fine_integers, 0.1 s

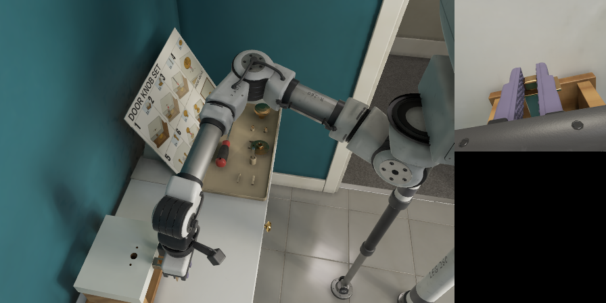R 663 223 105, 0 1 -100, 0 100 1, 15. Base. Camera 492 546 926, 13 -63 -76, -98 -19 -1
66349,22331,10465,68,31371,101,1507,0,0,0

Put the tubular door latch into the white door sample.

66721,22333,10516,62,31347,97,20,-7,-6,0
